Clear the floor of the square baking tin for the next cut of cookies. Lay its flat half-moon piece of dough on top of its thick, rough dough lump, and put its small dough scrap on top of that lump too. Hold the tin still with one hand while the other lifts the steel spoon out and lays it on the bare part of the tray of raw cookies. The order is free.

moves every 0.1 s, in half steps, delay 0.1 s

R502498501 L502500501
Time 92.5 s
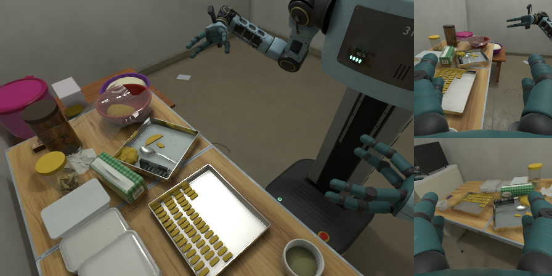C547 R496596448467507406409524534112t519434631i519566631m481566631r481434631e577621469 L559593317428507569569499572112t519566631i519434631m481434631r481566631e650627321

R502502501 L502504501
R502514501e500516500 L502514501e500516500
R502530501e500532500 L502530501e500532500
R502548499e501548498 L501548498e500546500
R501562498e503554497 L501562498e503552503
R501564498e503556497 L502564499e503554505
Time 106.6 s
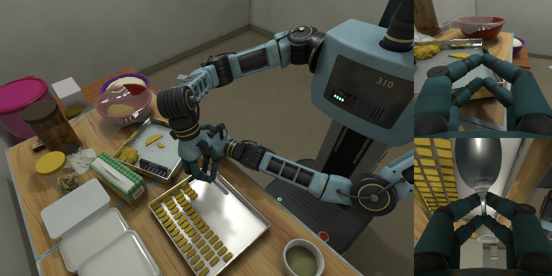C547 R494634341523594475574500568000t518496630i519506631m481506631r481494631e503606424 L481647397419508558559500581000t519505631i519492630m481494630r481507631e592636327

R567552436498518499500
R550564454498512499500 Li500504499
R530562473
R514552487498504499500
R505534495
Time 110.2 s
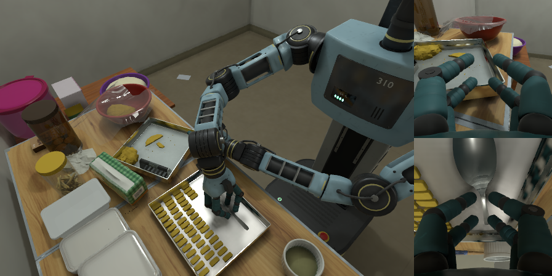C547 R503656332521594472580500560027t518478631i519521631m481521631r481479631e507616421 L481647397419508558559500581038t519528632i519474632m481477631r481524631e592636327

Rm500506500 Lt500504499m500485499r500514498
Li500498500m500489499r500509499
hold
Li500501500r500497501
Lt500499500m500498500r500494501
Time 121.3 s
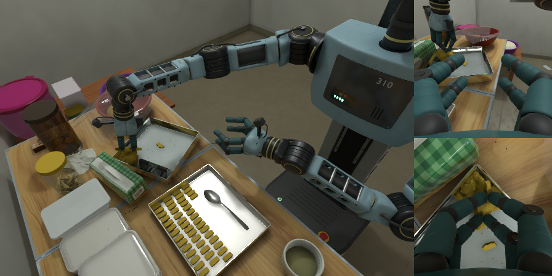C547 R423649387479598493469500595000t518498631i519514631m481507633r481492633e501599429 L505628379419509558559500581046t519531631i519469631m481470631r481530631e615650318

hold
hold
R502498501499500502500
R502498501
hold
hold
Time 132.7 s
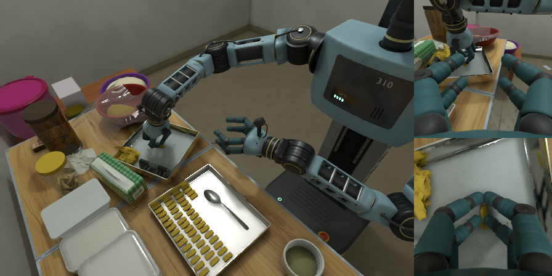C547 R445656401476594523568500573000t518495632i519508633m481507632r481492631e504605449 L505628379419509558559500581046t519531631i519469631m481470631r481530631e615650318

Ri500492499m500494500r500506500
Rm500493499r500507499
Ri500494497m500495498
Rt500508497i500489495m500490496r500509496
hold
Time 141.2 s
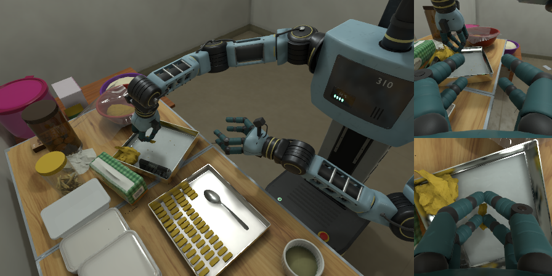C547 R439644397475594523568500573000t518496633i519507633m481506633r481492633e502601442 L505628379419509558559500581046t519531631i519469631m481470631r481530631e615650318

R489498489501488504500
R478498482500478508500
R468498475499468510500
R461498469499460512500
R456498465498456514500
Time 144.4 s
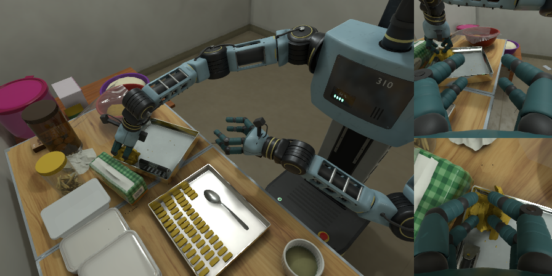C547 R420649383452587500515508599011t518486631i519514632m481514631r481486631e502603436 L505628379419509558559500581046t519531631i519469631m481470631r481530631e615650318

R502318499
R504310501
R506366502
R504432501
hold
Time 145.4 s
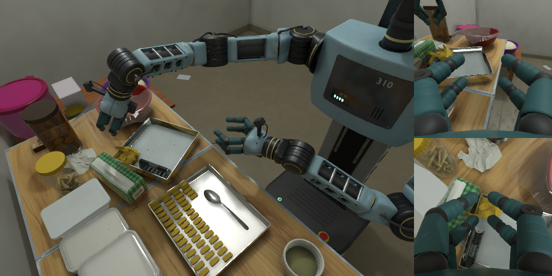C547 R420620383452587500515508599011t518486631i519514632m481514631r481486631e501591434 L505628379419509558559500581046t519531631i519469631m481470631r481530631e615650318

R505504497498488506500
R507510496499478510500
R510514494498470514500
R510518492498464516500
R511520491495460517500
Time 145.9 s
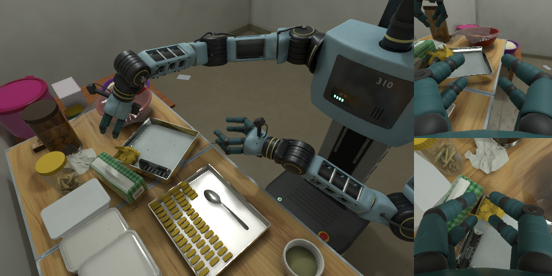C547 R421622382446584491499509600015t518484631i519516632m481516631r481484631e501594441 L505628379419509558559500581046t519531631i519469631m481470631r481530631e615650318

R513520491495456517500
R513520491495456517500
R513520491495456517500
R511520491495456519500
R511520491497456520500
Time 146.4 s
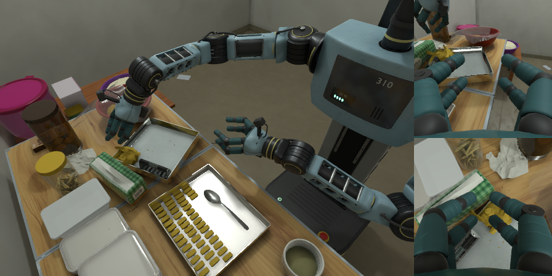C547 R422627379441576471467510594015t518484631i519516632m481516631r481484631e504598452 L505628379419509558559500581046t519531631i519469631m481470631r481530631e615650318

R510520492497456520500
R510520492497456518500
R510520492495456517500
R508520492495456517500
R508520494495456519500
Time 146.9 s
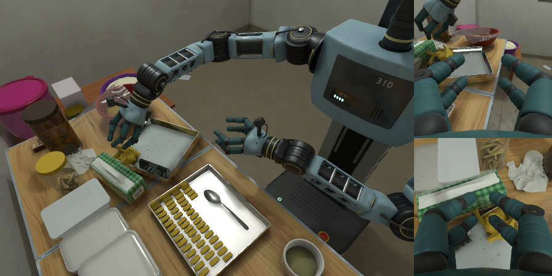C547 R424631377444567452439506579015t518484631i519516632m481516631r481484631e506601460 L505628379419509558559500581046t519531631i519469631m481470631r481530631e615650318

R508522494495456519500
R507524496495458519500
R505530495495460517500
R505536495498462516500
R502532499498468514500
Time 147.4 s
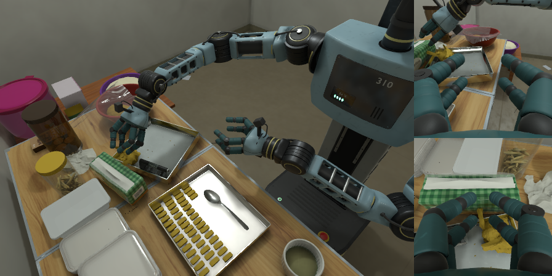C547 R425637375453559434418498557015t518484631i519516632m481516631r481484631e508604463 L505628379419509558559500581046t519531631i519469631m481470631r481530631e615650318

R502524499497478512500
R502514501498486508500
hold
hold
hold
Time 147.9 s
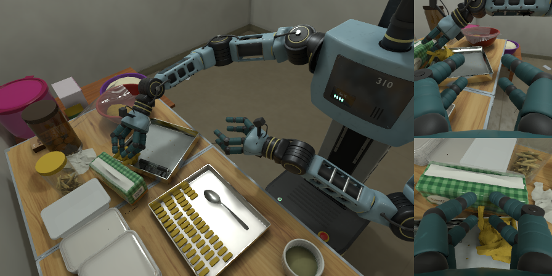C547 R425641375457556429412495548015t518484631i519516632m481516631r481484631e509606462 L505628379419509558559500581046t519531631i519469631m481470631r481530631e615650318

hold
R503510497
R504524495500498500500
R504534493
R502536494500498500500
R504534495500498500500
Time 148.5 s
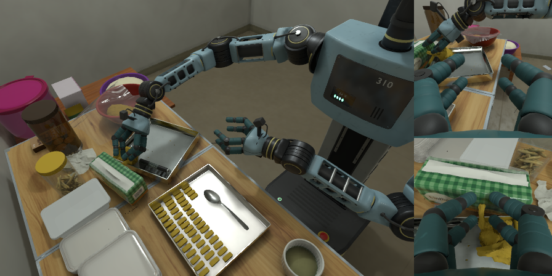C547 R425645374458556428412495547015t518484631i519516632m481516631r481484631e508608461 L505628379419509558559500581046t519531631i519469631m481470631r481530631e615650318

R502528499
hold
hold
R502502499
Ri500500499
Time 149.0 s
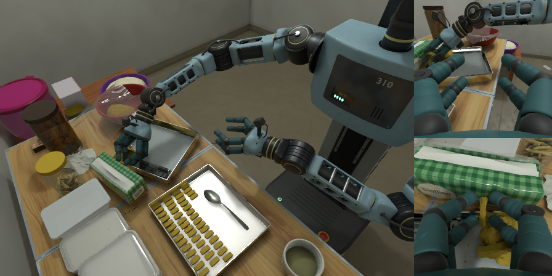C547 R425649374459556428412495547015t518484631i519516631m481516631r481485631e509610460 L505628379419509558559500581046t519531631i519469631m481470631r481530631e615650318

hold
hold
Rt500506500i500496500m500494500r500505500
hold
Rr500505500
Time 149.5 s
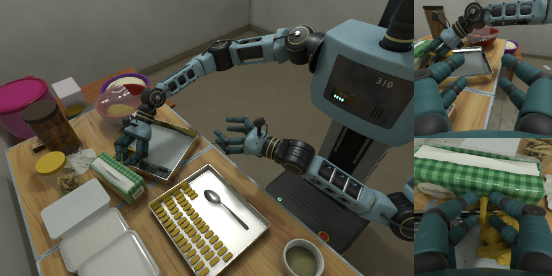C547 R425650374459556428412495547011t518487631i519514631m481514631r481486631e509610460 L505628379419509558559500581046t519531631i519469631m481470631r481530631e615650318

Rt500501500m500498500r500501500
Rt500502500m500497499r500502500
Rt500501500i500497500m500498499
hold
Rr500502500
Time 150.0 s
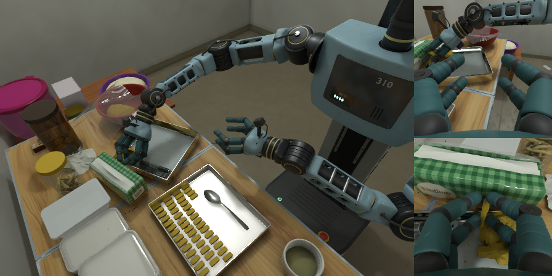C547 R425650374459556428412495547004t518491631i519511631m481511631r481490631e508610460 L505628379419509558559500581046t519531631i519469631m481470631r481530631e615650318

Ri500499500m500498500
hold
hold
R502492501502502501500
R501486502502504499500m500498499
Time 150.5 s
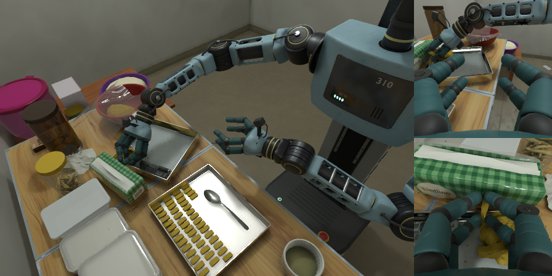C547 R425650374459556428412495547002t518491631i519509631m481510631r481490631e508609460 L505628379419509558559500581046t519531631i519469631m481470631r481530631e615650318

R501484502505506497500
R501486504505510495500
R499488504508516494500r500501499
R496490505508520492500
R498492506508520492500
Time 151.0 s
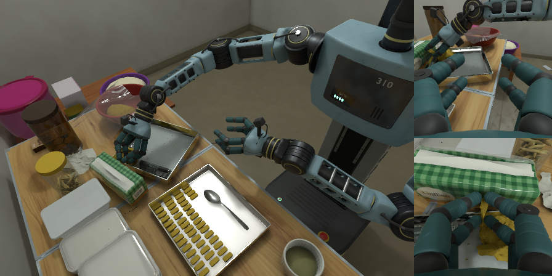C547 R425647375456560433415495552002t518491631i519509631m481509631r481490631e508607460 L505628379419509558559500581046t519531631i519469631m481470631r481530631e615650318

R499492504508516494500
R499494504505510495500
Rm500500499
Rm500500499
Rm500501500
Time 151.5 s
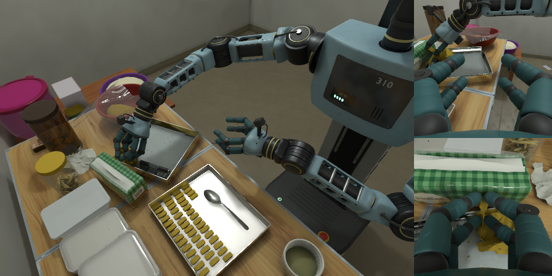C547 R424647376453564440420497560002t518491631i519509631m481509630r481491631e507606460 L505628379419509558559500581046t519531631i519469631m481470631r481530631e615650318

Rm500500501
hold
R502498499500504500500r500500501
R502498501503510497500
R501496502504518493500
R501494504505528489500
R498494506506536487500
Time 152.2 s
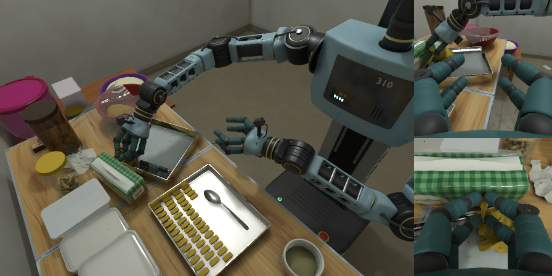C547 R424647376451566444424498565002t518491631i519509631m481509631r481490632e507605459 L505628379419509558559500581046t519531631i519469631m481470631r481530631e615650318

R496494507508542486500
R496496507509546484500
R496496507507546483500
R496496507507548483500
R494496507505548483500
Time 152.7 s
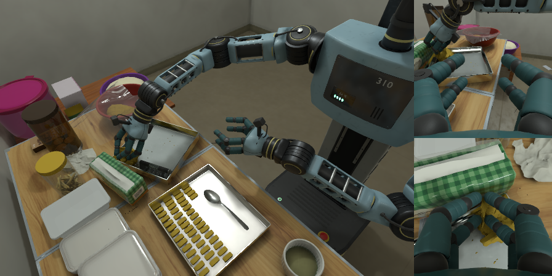C547 R422647378445575463446502584002t518491631i519509631m481509631r481490632e505604454 L505628379419509558559500581046t519531631i519469631m481470631r481530631e615650318

R495498505503546482500
R494500507503546482500
R494502507503546482500
R496502507503546482500
R496502505503544482500
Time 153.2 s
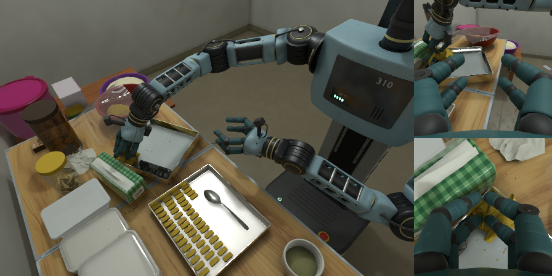C547 R421647380447583483477506597002t518491631i519509631m481509631r481490632e503603444 L505628379419509558559500581046t519531631i519469631m481470631r481530631e615650318

R497504503504540485500
R497506503503532488500
R499510504502524492500
R499508504501516496500
hold
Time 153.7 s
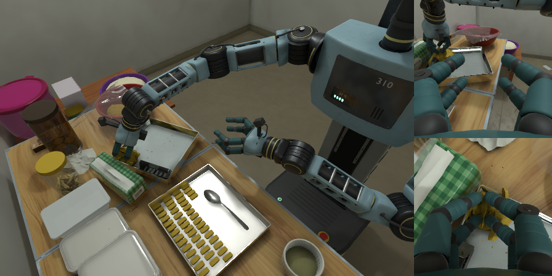C547 R420649381452588496502505600002t518491631i519509631m481509631r481490632e502603436 L505628379419509558559500581046t519531631i519469631m481470631r481530631e615650318

hold
R502500501500502500500
hold
R504498499
hold
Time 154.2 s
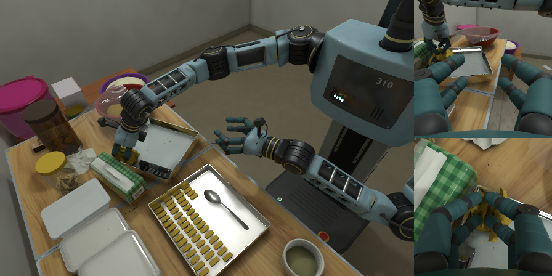C547 R419650382453588498505505600002t518491631i519509631m481509631r481490632e502603435 L505628379419509558559500581046t519531631i519469631m481470631r481530631e615650318

hold
hold
R502498501t500494500i500505501m500505500r500495500
Ri500506501m500506500r500494500
Ri500506500r500495499
hold
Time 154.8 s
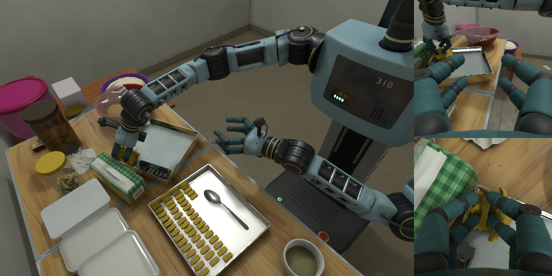C547 R419650382453588498505505600012t518486631i519514631m481514631r481486632e502603435 L505628379419509558559500581046t519531631i519469631m481470631r481530631e615650318

Rt500499500
Rr500499500
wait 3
R504496499t500495500i500505500m500505500r500495500
R506492500
R508488500
R508486500
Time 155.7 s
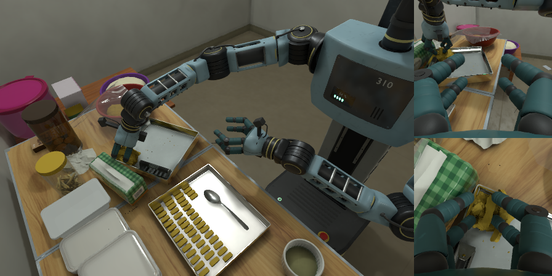C547 R420649381453588498505505600023t518480631i519520631m481519631r481481631e502602435 L505628379419509558559500581046t519531631i519469631m481470631r481530631e615650318

R510484501r500499500
R510482501
hold
hold
hold
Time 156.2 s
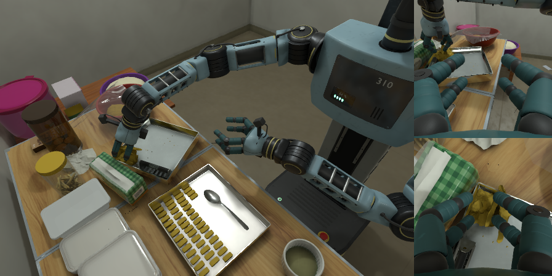C547 R421647382453588498505505600025t518480631i519521631m481520631r481480631e502602437 L505628379419509558559500581046t519531631i519469631m481470631r481530631e615650318

R504496499
hold
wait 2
R498498499496500499500t500506500i500495500m500494500r500505500
R494498498492500498500
R492500498488500497500i500495500r500505500
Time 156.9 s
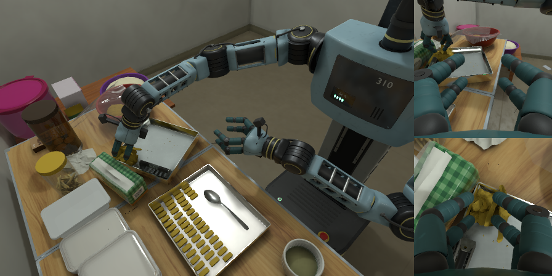C547 R421646381453588496505507600018t518484631i519518631m481517632r481483631e502602437 L505628379419509558559500581046t519531631i519469631m481470631r481530631e615650318

R494504498486500496500t500503499i500496499m500495498r500504499
R494508498487498494500t501500500i500498500m500499500r500501500
R496510499489498495500
R498512499491498493500t500499500
R500510500491500493500
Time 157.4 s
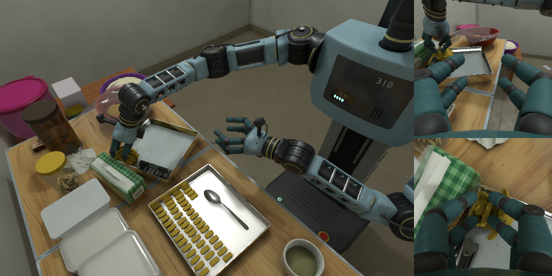C547 R419648381457589489505515599013t519485631i519515631m481514631r481485631e502603436 L505628379419509558559500581046t519531631i519469631m481470631r481530631e615650318

R500506500
R502502501
hold
hold
R504498499
R507498496
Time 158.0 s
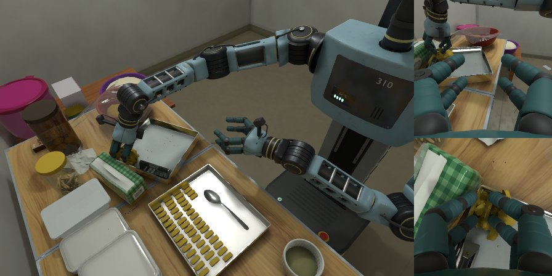C547 R419650381459590486505517598013t518485631i519515631m481514631r481485631e502603436 L505628379419509558559500581046t519531631i519469631m481470631r481530631e615650318

R510500494
R512500495
R512500495m500500499
R512498495
hold
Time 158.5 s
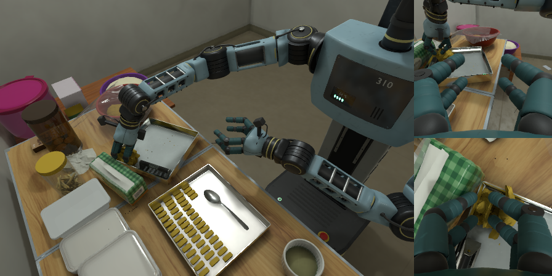C547 R421650380459590486505517598013t518485631i519515631m481514631r481485631e502603437 L505628379419509558559500581046t519531631i519469631m481470631r481530631e615650318

hold
hold
hold
R499498502496502501500t500502499i500497499m500498499r500503499
R497496503494506500500t500505498i500492497m500493497r500508497
R495496505490510499500t500501500i500498500m500499500r500502500
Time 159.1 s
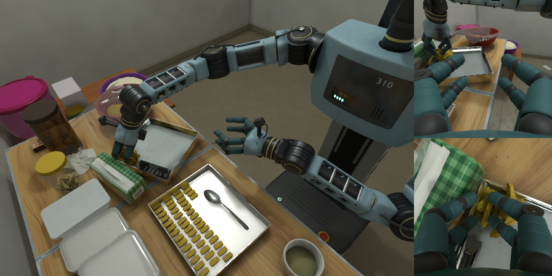C547 R421650380459590485506519598009t518487630i519512630m481513630r481487630e502603438 L505628379419509558559500581046t519531631i519469631m481470631r481530631e615650318

R493494504488512499500t500503499i500495498m500495498r500505498
R491494504485514500500t500505498i500492497m500492497r500508497
R491494504485514500500t500499501i500501501m500501501r500500501
R491494504487518501500t500501500i500498500m500498500r500502500
R491494502490520499500t500497501i500503501m500502501r500498501
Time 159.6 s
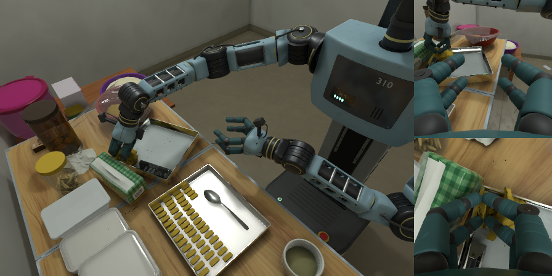C547 R418649381457589481516528595002t518489630i519508629m481510629r481491630e502604438 L505628379419509558559500581046t519531631i519469631m481470631r481530631e615650318

R494494500492522500500t500498502i500504502m500502502r500497502
R494494498492522500500t500498502m500503502
R495494496494524500500t500499501r500497501
R497494495498524501500
R497494495499522502500
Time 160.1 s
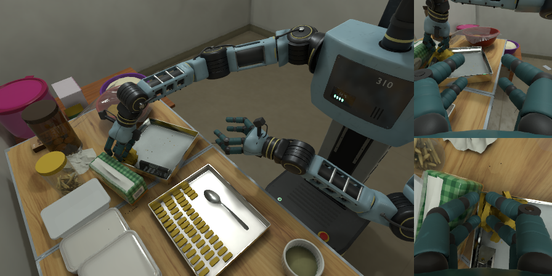C547 R416648380455588484531532589007t518488631i519511631m481512631r481488631e502603436 L505628379419509558559500581046t519531631i519469631m481470631r481530631e615650318

R499494498500518500500
hold
hold
hold
hold
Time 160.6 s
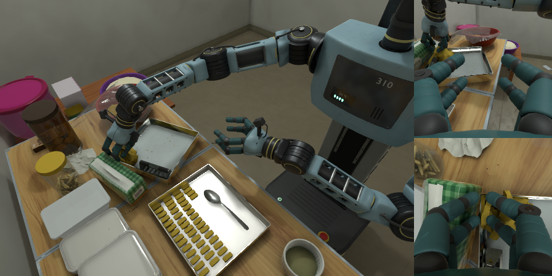C547 R416648380454588487538532586008t518488631i519511631m481512631r481488631e502603434 L505628379419509558559500581046t519531631i519469631m481470631r481530631e615650318

hold
R504498499502496501500
R506498500504492499500
R508500502509484498500
R510500503511478497500
R512502503513474497500
R512502503514474495500
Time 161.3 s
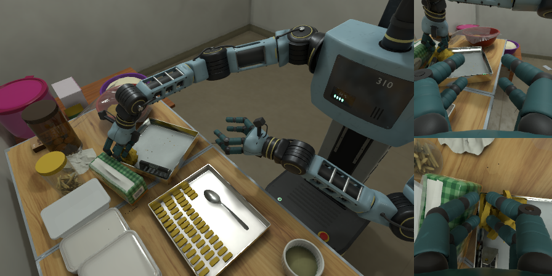C547 R417648380456589488530528591008t518488631i519511631m481512631r481488631e502603434 L505628379419509558559500581046t519531631i519469631m481470631r481530631e615650318

R510500503511478497500
R508500502509484498500
R506498502506490500500
R506492502
R504458501
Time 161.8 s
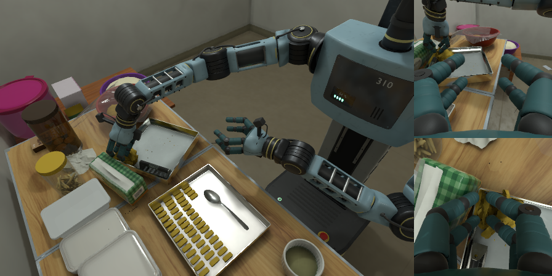C547 R418649381459591488519521596008t518488631i519511631m481512631r481488631e502602434 L505628379419509558559500581046t519531631i519469631m481470631r481530631e615650318

R504426501
R504428501
R504454499
hold
hold
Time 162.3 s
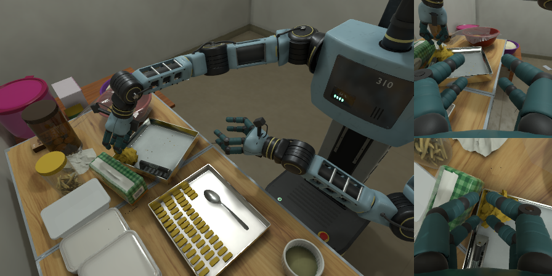C547 R418639381459591488518521596008t518488631i519511631m481512631r481488631e501598434 L505628379419509558559500581046t519531631i519469631m481470631r481530631e615650318

hold
hold
hold
hold
hold
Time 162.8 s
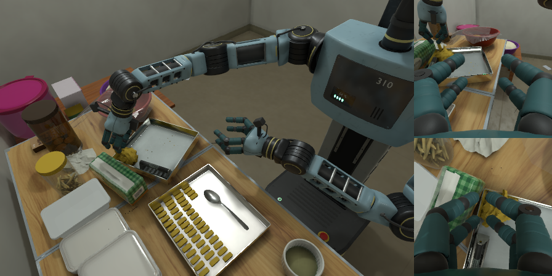C547 R418638381459591488518521596008t518488631i519511631m481512631r481488631e501598433 L505628379419509558559500581046t519531631i519469631m481470631r481530631e615650318

hold
hold
hold
hold
hold
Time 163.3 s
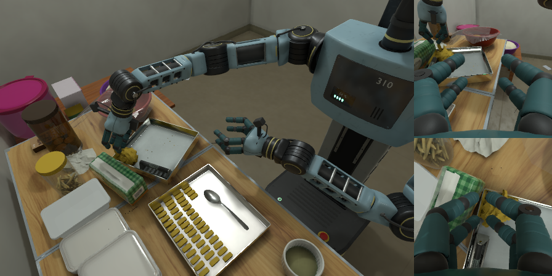C547 R418638381459591488518521596008t518488631i519511631m481512631r481488631e501598433 L505628379419509558559500581046t519531631i519469631m481470631r481530631e615650318

hold
hold
hold
hold
hold
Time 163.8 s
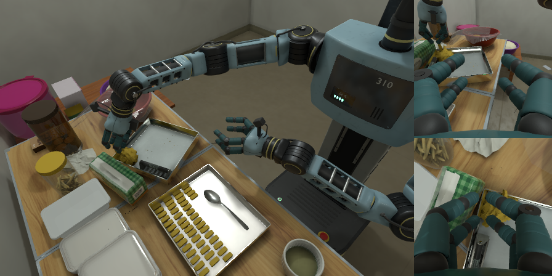C547 R418638381459591488518521596008t518488631i519511631m481512631r481488631e501598433 L505628379419509558559500581046t519531631i519469631m481470631r481530631e615650318

hold
hold
hold
hold
hold
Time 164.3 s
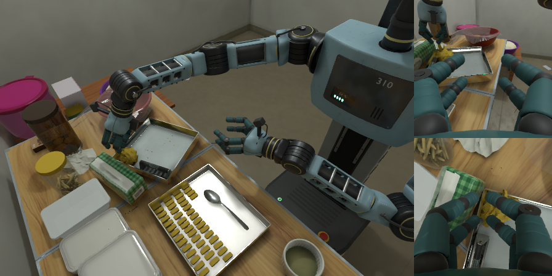C547 R418638381459591488518521596008t518488631i519511631m481512631r481488631e501598433 L505628379419509558559500581046t519531631i519469631m481470631r481530631e615650318

hold
hold
hold
hold
hold
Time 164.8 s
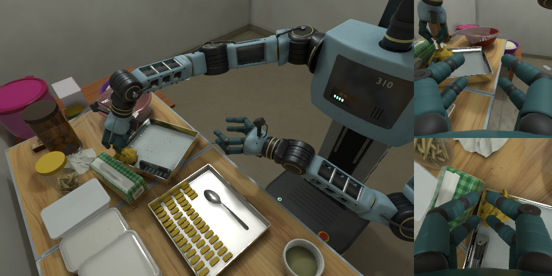C547 R418638381459591488518521596008t518488631i519511631m481512631r481488631e501598433 L505628379419509558559500581046t519531631i519469631m481470631r481530631e615650318

hold
hold
R505496497496498499500t500490500i500511500m500511500r500490500
R507492496492496498500t500482500i500519500m500518500r500482500
R512490493488494497500
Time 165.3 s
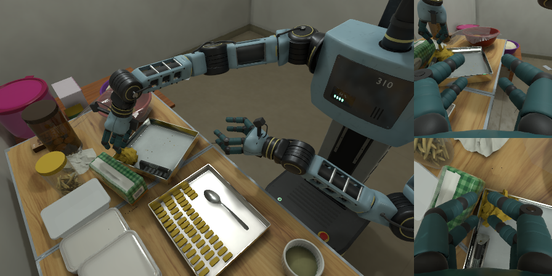C547 R419638380460591487518522596024t518479631i519520631m481520631r481480631e501598434 L505628379419509558559500581046t519531631i519469631m481470631r481530631e615650318

R515488490486494496500
R518486486483492495500
R519484484481490495500
R519482482479488494500
R519482482479488494500
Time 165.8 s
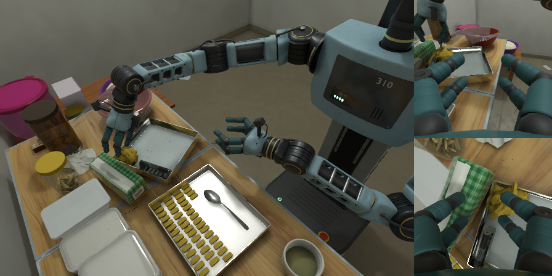C547 R422636377464589473513533594044t518470631i519530631m481530631r481470631e501599438 L505628379419509558559500581046t519531631i519469631m481470631r481530631e615650318

R519484484479490494500
R518486486481490495500
R515486490485492496500
R513490491488494497500
R509502496
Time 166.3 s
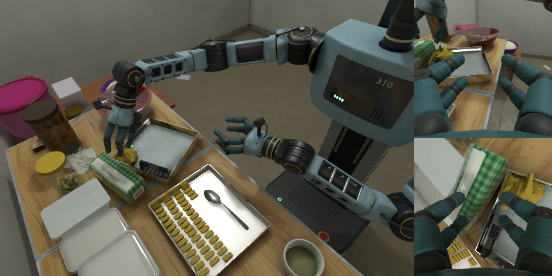C547 R425633374469586460508544589045t518470631i519530631m481530631r481470631e502600441 L505628379419509558559500581046t519531631i519469631m481470631r481530631e615650318

R506512502
R501518511
R497516518
R496516524
R495516526
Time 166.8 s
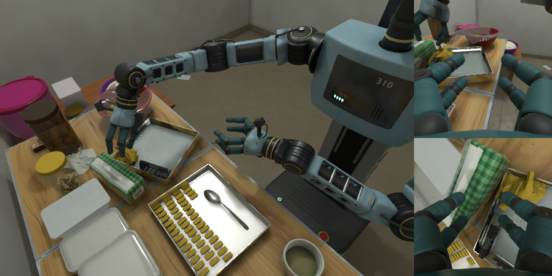C547 R424636376470586459508545589045t518470631i519530631m481530631r481470631e502602443 L505628379419509558559500581046t519531631i519469631m481470631r481530631e615650318

R495518526
R496518524
R496520524
R499518520
R501512513
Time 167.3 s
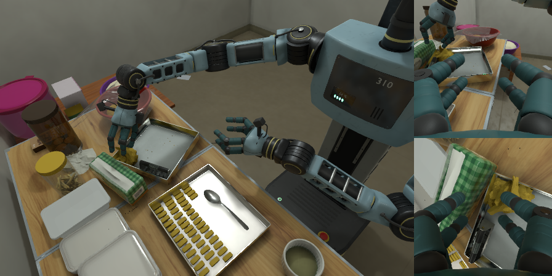C547 R423640381470586459508545589045t518470631i519530631m481530631r481470631e503603446 L505628379419509558559500581046t519531631i519469631m481470631r481530631e615650318

R502506507
hold
hold
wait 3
R502480499t500497500i500503500m500503500r500497500
R502460499504500501500
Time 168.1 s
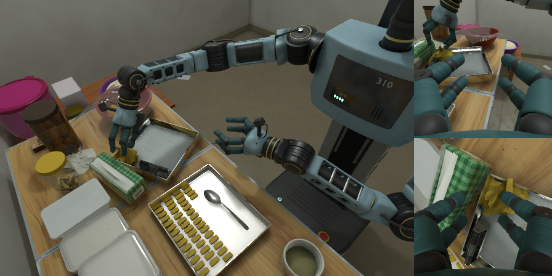C547 R423641382470586459508545589045t518470631i519530631m481530631r481470631e503603447 L505628379419509558559500581046t519531631i519469631m481470631r481530631e615650318

R509432498510500503500
R515412498515500504500i500501500
R532404498526502505500
R546406498536504506500
R555412496542504507500
